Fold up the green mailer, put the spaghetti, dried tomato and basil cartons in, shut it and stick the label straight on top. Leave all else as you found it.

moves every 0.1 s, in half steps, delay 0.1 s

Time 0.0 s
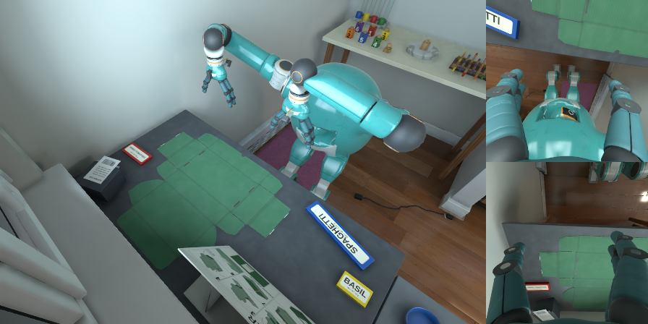C551 R475665474500600500581500441126t500425646i512574647m488574647e477635544 L542656410500600500419500559126t500575645i512426647m488426647e601614368

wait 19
R500496500 L500496500
R500486500e494500496 L501486502e492502497
R501474502e491494495 L501472502e489498496
R500462500498500501500e493484494 L500462500e490486498
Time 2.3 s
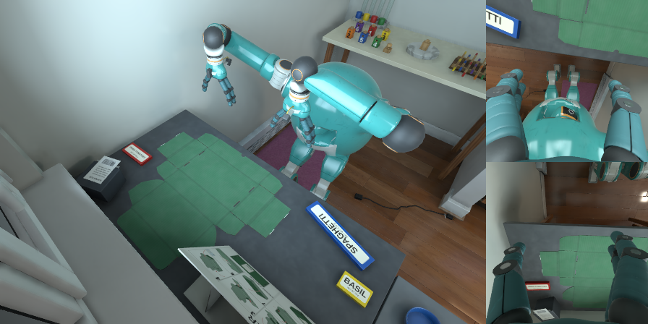C551 R475663475500600500581500441126t500425646i512574647m488574647e477635544 L542654411500600500419500559126t500575645i512426647m488426647e600614367

R500454500e492476492 L500452500498500501500e492478501
R502448499e494468492 L501448502e494470505
R500454500e498464496 L501454502e497468503
R500460500e501460502 L500458500e500466504
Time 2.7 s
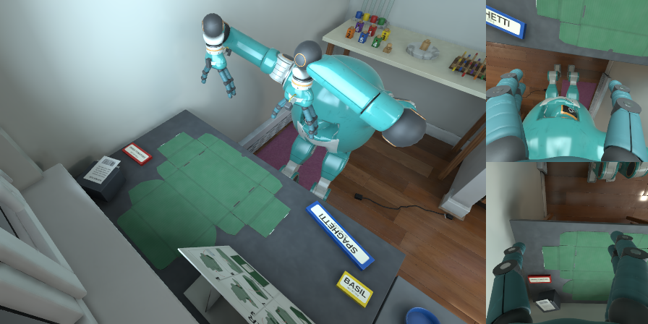C551 R475652475499600499581500441126t500425646i512574647m488574647e475630542 L543644411499600499419500559126t500575645i512426647m488426647e599610368

R500458500e503458503 L500458500e502464504
R502456499498500501500e503458503 L500456500e502464505
R500460500e504458505 L500460500e502464505
R501456502e504454505 L501456502498500501500e503460507
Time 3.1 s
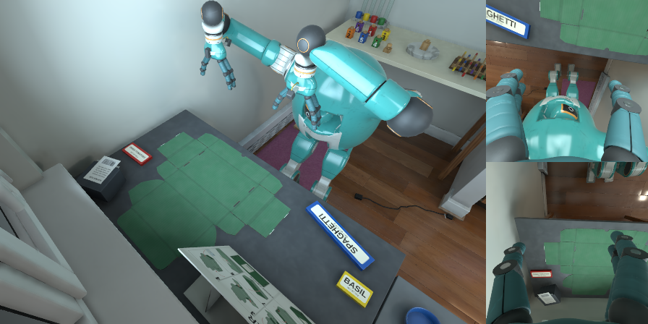C551 R475643475499600498581500441126t500425646i512574647m488574647e475621542 L543634411499600499419500559126t500575645i512426647m488426647e599602369

R501454502e507448506 L501454502e506456508
R502454499e510442507 L501454502e509456509
R502456499e510442509 L500456500e509458511
R500458500e513442510 L500458500e510458513
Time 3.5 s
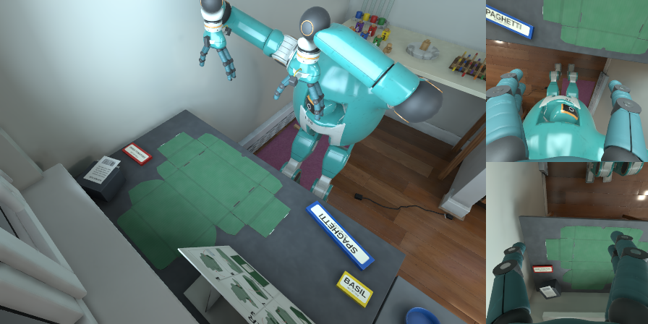C551 R476633475499600498581500441126t500425646i512574647m488574647e477610543 L543624411499600498419500559126t500575645i512426647m488426647e600593371

R500464500e513444510 L500464500e510462513
R500468500e514444511 L498468501e510466513
R499470498e517440510 L497472499e511470515
R498480496502498499500e520432511 L497480497502500499500e514474516
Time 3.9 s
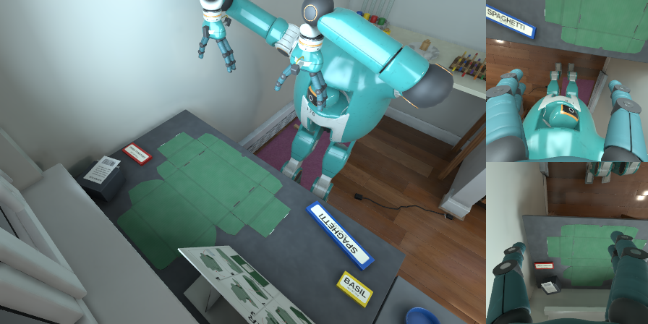C551 R476625475499600498580500441126t500425646i512574647m488574647e480597545 L543616411499600499419500559126t500575645i512426647m488426647e602584374

R498496496e515452504 L498496496504500498500
R498504496501500497500e506480499 L498506495
Re498500496
hold
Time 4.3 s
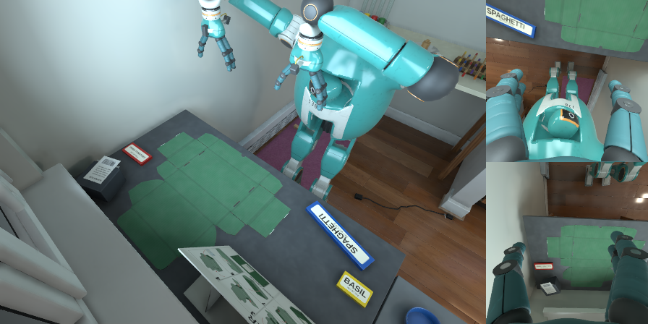C551 R475625474501600500581500441126t500425646i512574647m488574647e483587546 L542616410500600501419500559126t500575645i512426647m488426647e604581376

hold
hold
B504501497
B515504487
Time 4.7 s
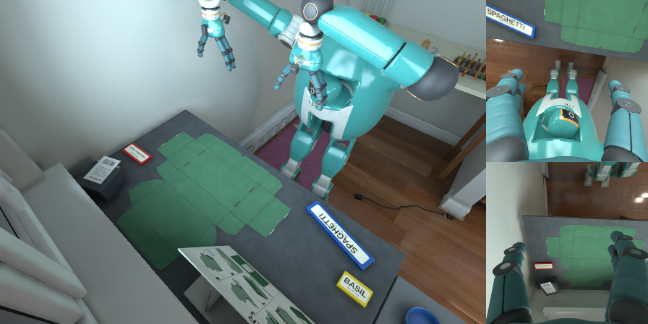C551 R475624474500600500581499441126t500425646i512574647m488574647e483587546 L542616410500600500419500559126t500575645i512426647m488426647e604581376

B530507473
B543510460
B552511452
R496500495 B556512449
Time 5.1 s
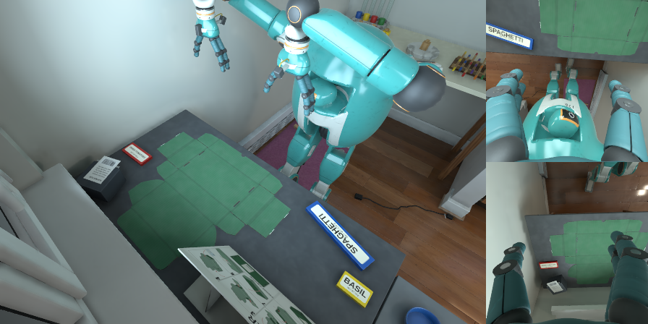C551 R469624473500600500575499434126t500425646i512574647m488574647e483588544 L530615403500600500425500566126t500575645i512426647m488426647e592581366

B553511452
B545510459
B532507470
B517504484
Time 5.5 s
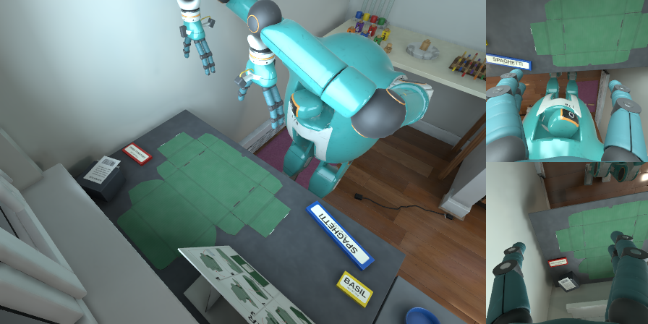C551 R459624470501600500566499425126t500425646i512574647m488574647e483588539 L510616392500600500434500575126t500575645i512426647m488426647e565581347

hold
hold
R504498505
hold
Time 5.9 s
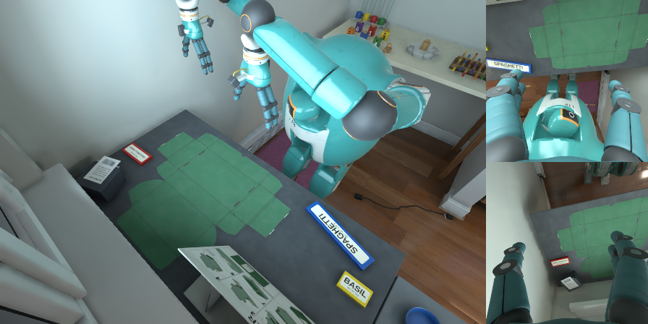C551 R458624471500600499564499423126t500425646i512574647m488574647e483587539 L508615393500600500436500576126t500575645i512426647m488426647e559581344

hold
hold
hold
R501500502 L501500502
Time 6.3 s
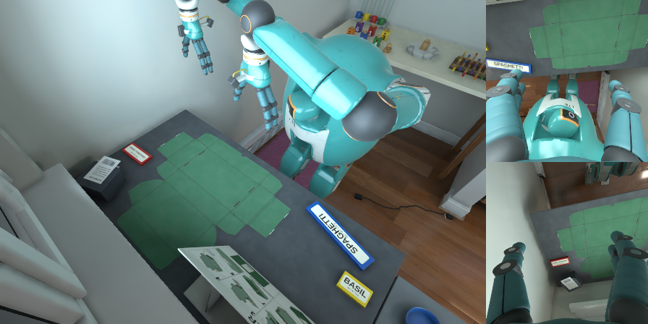C551 R458624471500600500564499423126t500425646i512574647m488574647e483588539 L508616392500600500435500576126t500575645i512426647m488426647e560581345

hold
L499502503502498499500
L500504511506498499500
L499508518512496501500e504504494
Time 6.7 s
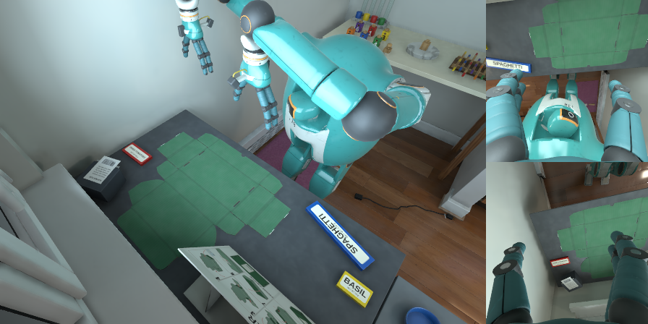C551 R458624471500600500564499423126t500425646i512574647m488574647e483588539 L508616393500600501435499576126t500575645i512426647m488426647e560581345

L500510524516492502500e506502493
L500510530520490500500e506504493
L501512537523488498500e505508491
L502512545528486499500e506510489
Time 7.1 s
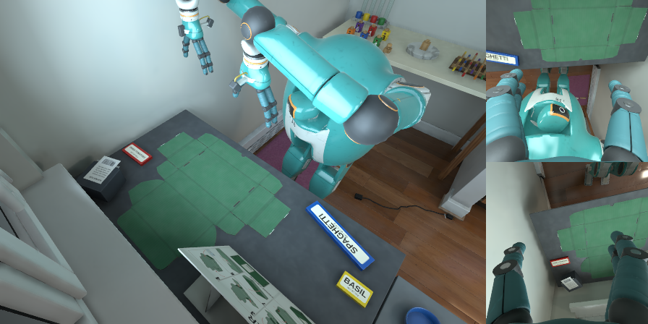C551 R458624471500600499564499423126t500425646i512574647m488574647e483587539 L508618399499599514431490571126t500575645i512426647m488426647e560582343

L502510549531482497500e507512486
L503504556537478495500e509512485
L504502559541474493500e511514484
L503498562545472489500e513516481
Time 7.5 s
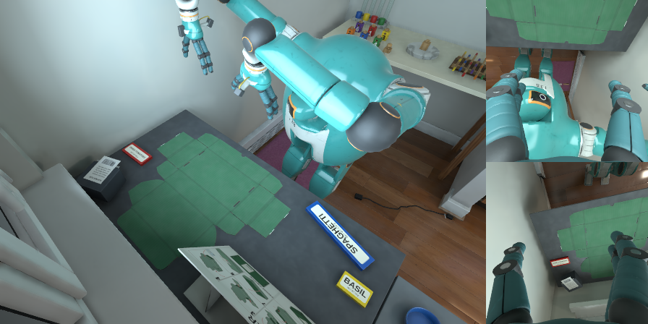C551 R458624471500600500564499423126t500425646i512574647m488574647e483588539 L508620411498593537421476556126t500575645i512426647m488426647e562585341

L502492563548468485500e513516481
L501484561550464480500e513518481
L498474560553462476500e515518480
L494470555556460473500e515520480
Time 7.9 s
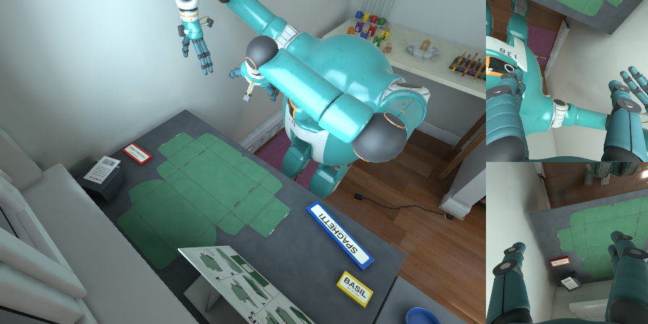C551 R458624471500600499564499423126t500425646i512574647m488574647e483588539 L508617425495574567407472524126t500575645i512426647m488426647e564588337

L488464547557456466500e515522480
L480458539558452459500e516520482
L474458531562452453500e512522484
L467460524563450446500e509522485
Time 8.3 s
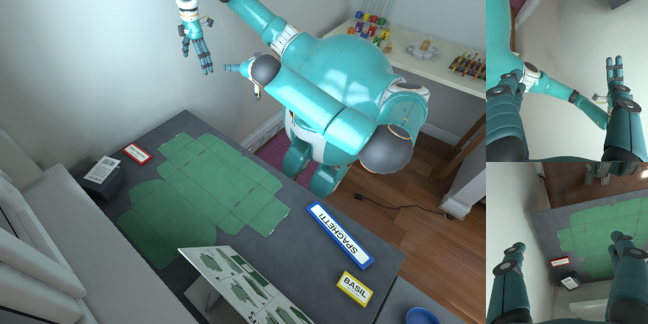C551 R458624471500600499564499423126t500425646i512574647m488574647e483587539 L505608436484543589401497484126t500575645i512426647m488426647e567592333

L458468514564450437500e506520489
L450478505563448430500
L441494491563446424500
L437516477560446419500
